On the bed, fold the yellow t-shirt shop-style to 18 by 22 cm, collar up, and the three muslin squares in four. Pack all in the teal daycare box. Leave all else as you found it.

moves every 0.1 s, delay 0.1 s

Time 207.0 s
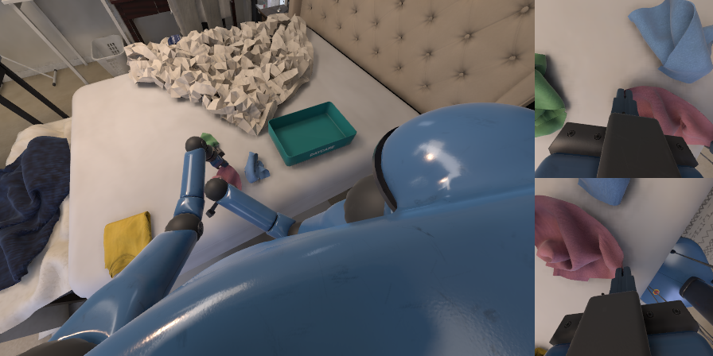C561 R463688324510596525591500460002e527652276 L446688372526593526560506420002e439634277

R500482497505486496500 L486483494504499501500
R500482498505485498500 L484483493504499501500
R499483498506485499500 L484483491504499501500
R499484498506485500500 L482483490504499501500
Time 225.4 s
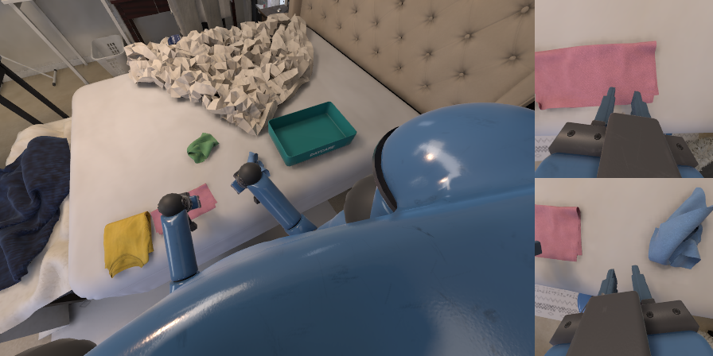C561 R471679337473592527571500571029e541654270 L420688320489594533596501530031e445654223

R516493504501508501500 L521507527494492499500
R517494504501508500500 L519509525494493499500
R517495505501507500500 L516510520495495499500
R515498505501504501500 L509512512497497499500
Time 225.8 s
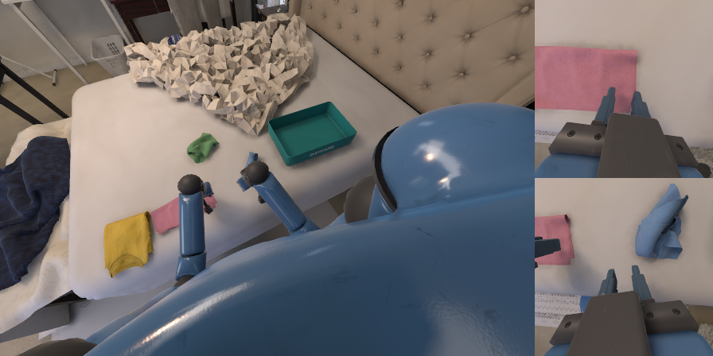C561 R478676339476592531578500562029e543654268 L429691331487596523592503540031e444652238

R513499505 L504513505499498499500
R509500504500501500500 L501513502
R506501503 L500511501
L500507500
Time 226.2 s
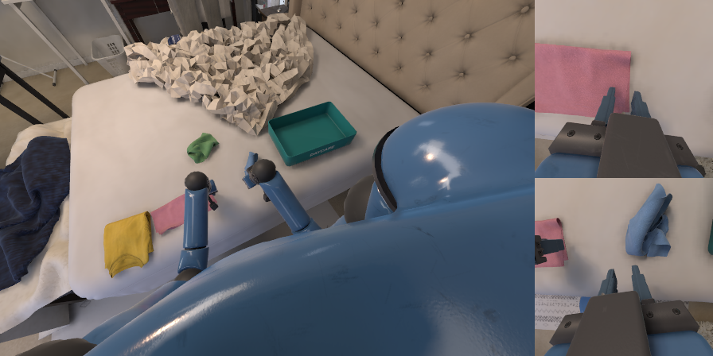C561 R483675341476591532580500560029e545654266 L431696334487597521591503542031e444651242

hold
hold
hold
L500504500
L499507500
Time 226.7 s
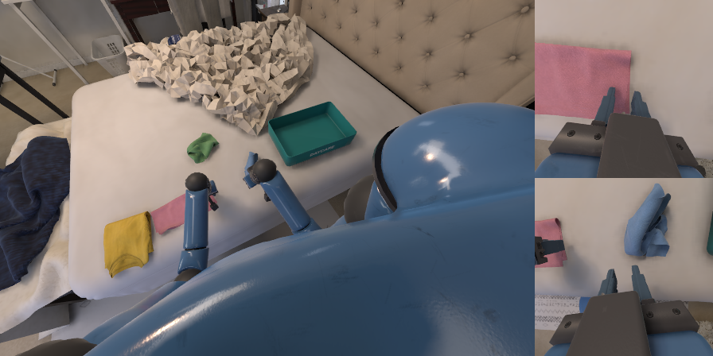C561 R483675341476591532580500560029e545654266 L431697334487597521591503542031e444651242

L499508499
L499508499
L500506500
hold
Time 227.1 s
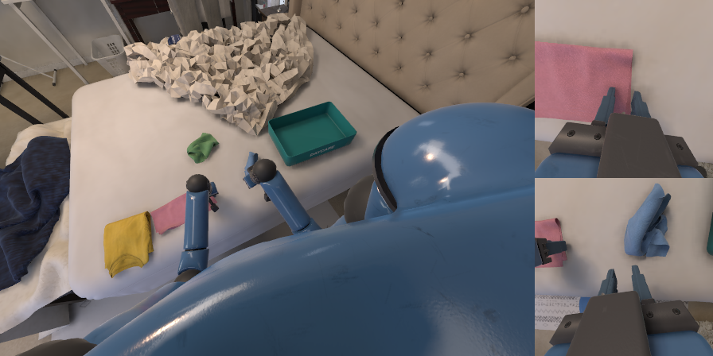C561 R483675341476591533580500560029e545654266 L430700333487597521591503542031e444651241

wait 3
L500502500
L500503500
hold
L499503500
hold
hold
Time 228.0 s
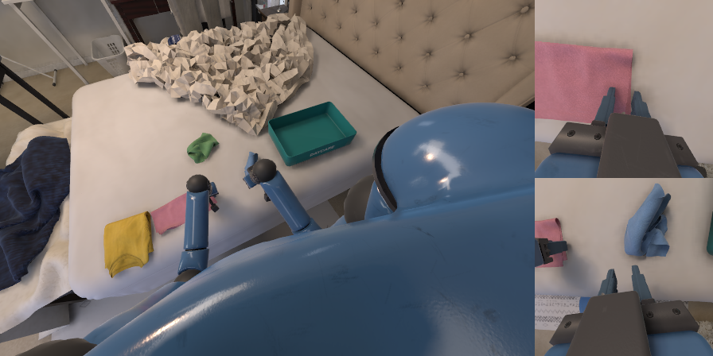C561 R483675341476591533580500560029e545654266 L430701333487597521591503542031e444651242

L500504501
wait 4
L499503500500500501494
hold
L498504500500500500490
L497504499
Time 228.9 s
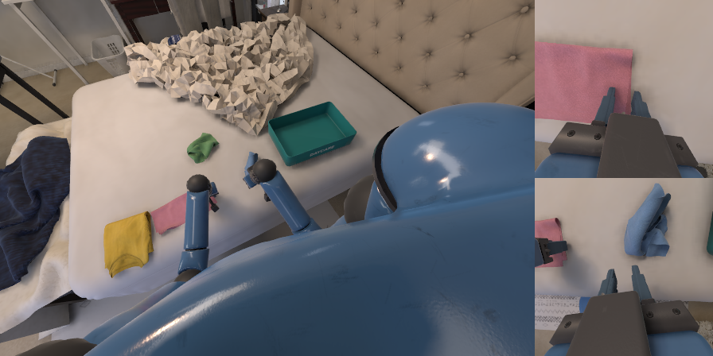C561 R483675341476591533580500560029e545654266 L430701333487597521591503542031e444651242

R500501500 L497503499500500500494
L497503499
L497503499500500501496
L497504498
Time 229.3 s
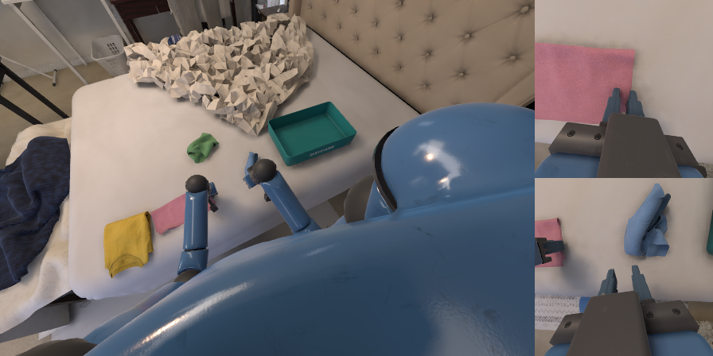C561 R483675341476591533580500560029e545654266 L430701333488597521591502541016e443651241

L497504498499500500496
hold
L497503499500500500497
L497504499
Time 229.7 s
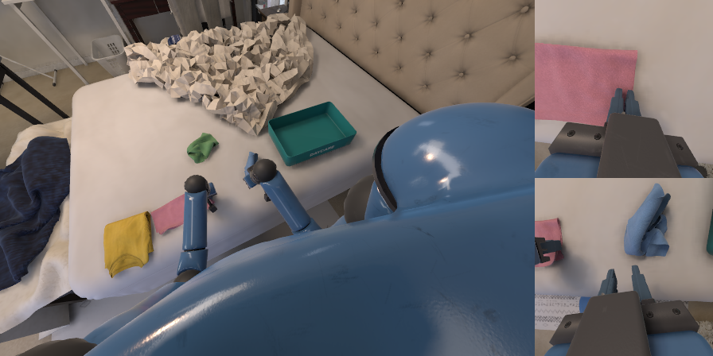C561 R483675341476591533580500560029e545654266 L429701333488597521591503542008e443651241

L497504499
L497504498
hold
L498504499
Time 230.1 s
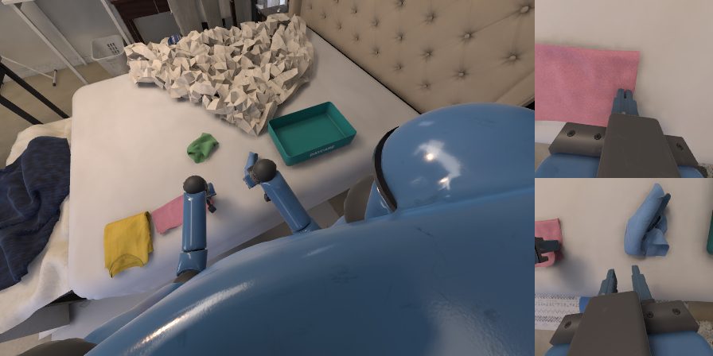C561 R483675341476591533580500560029e545654266 L428701333488597521591502541002e443652241

hold
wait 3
L498501499500500500500
L498496498501500499500
L498490498503501498500
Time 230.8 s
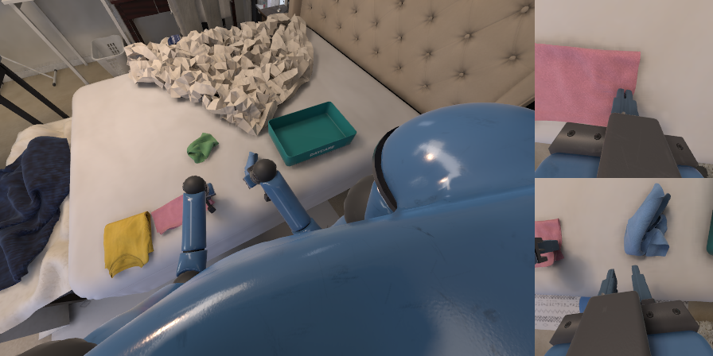C561 R483675341476591533580500560029e545654266 L427700332488597521591502541002e443652240

L498486498504502497500
L498487498503501497500
L499491499502501498500
hold
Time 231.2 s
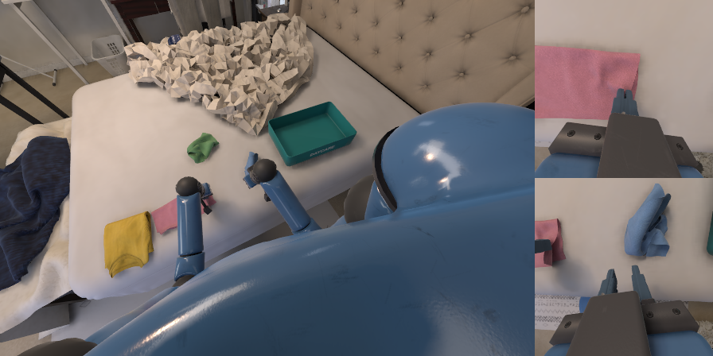C561 R483675341476591533580500560029e545654266 L427695331492596526592497540002e443652238

hold
hold
hold
L500502500499499500500
L500504500497499500500
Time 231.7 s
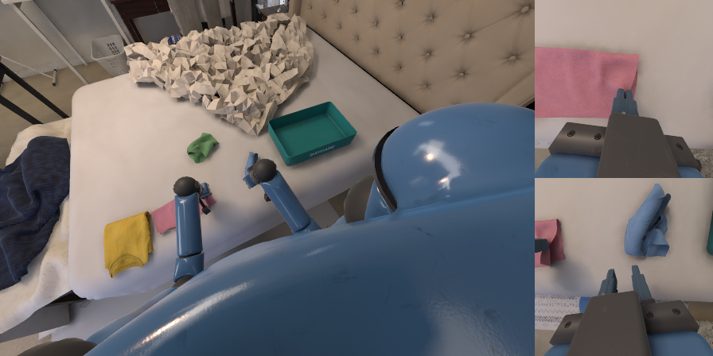C561 R483675341476591533580500560029e545654266 L427694331493596527592496539002e443652238

L500506501495499501500
L500508500494499502500
L501508500494499502500
L502508500495499501505
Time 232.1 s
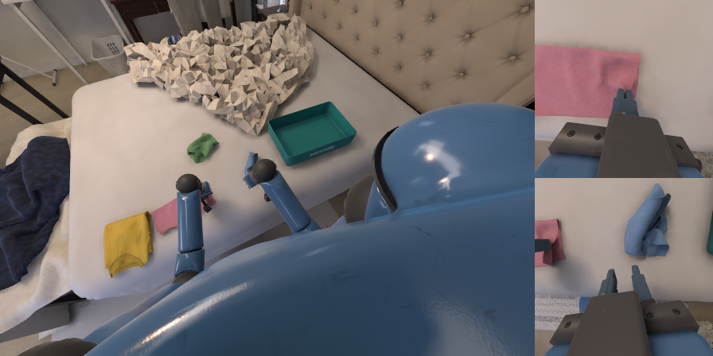C561 R483675341476591533580500560029e545654265 L427696331491597520591500541002e443651241

L502507500496499501500
L502505501498500501520
L504504501499500500500
L506503501500500500513
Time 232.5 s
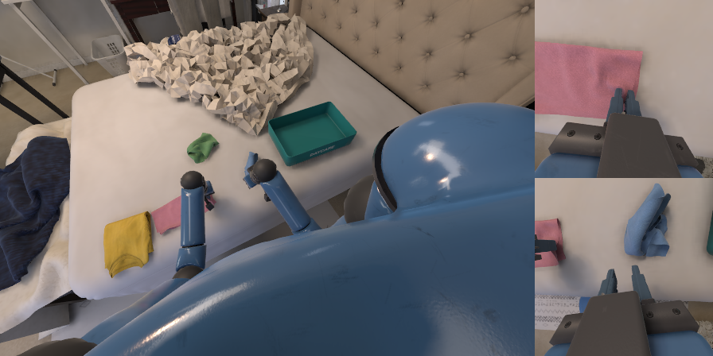C561 R483675341476591533580500560029e545654265 L427698332489598514591504542016e443651244

L505502500500500500500
L503502499
hold
hold
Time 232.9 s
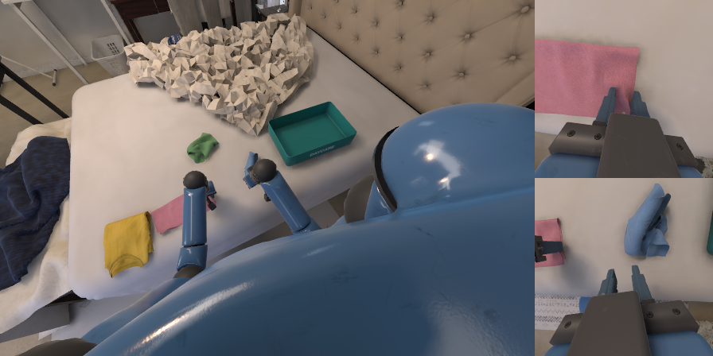C561 R483675341476591533580500560029e545654265 L429699332489598514591504542029e443651244

hold
L499501499500500500497
L498502499500500499500
L498502498
L498502498501501499500
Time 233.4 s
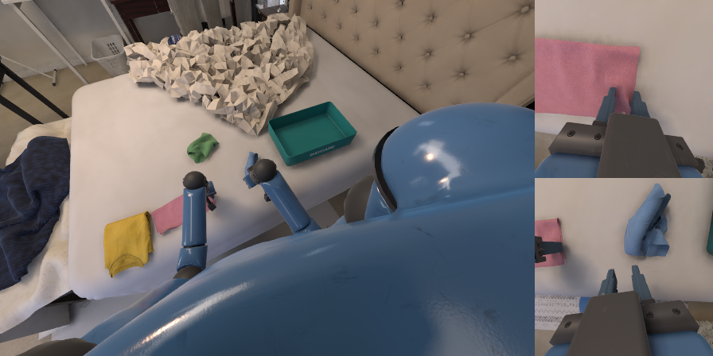C561 R483675341476591532580500560029e545654265 L429699331490598514591504542029e443651244

L498502499
L497502499500500499500
hold
hold
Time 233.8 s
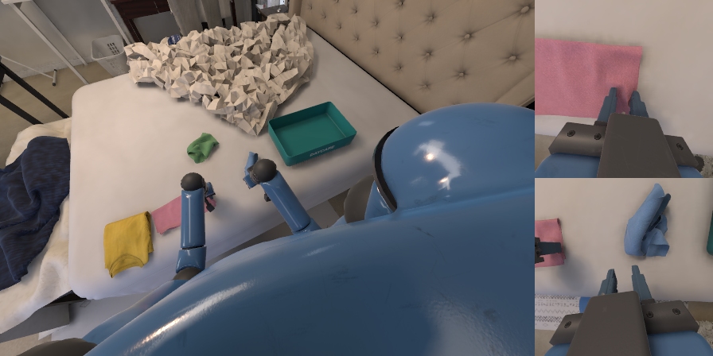C561 R483675341476591533580500560029e545654266 L428700331491599515591502541026e443651243

L500501500500500500497
hold
hold
hold
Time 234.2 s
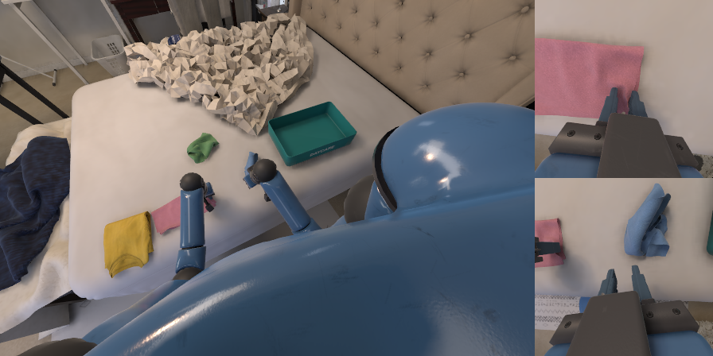C561 R483675341476591533580500560029e545654266 L428700331491599515591502541023e443651243

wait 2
L500503500
hold
L501503500
hold
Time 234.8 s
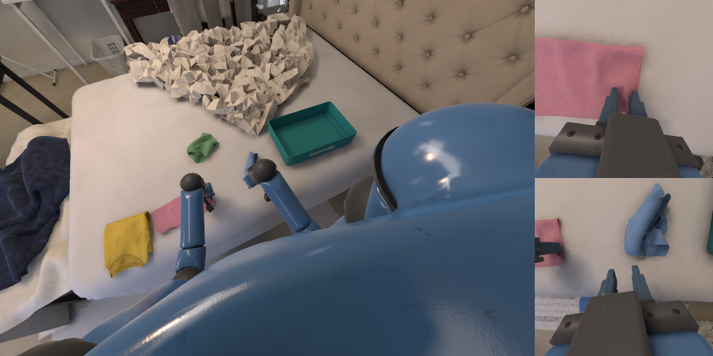C561 R483675341476591533580500560029e545654265 L428700331491599515591502541023e443651243

L500502500
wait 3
L500502500
L500503500
L500504501
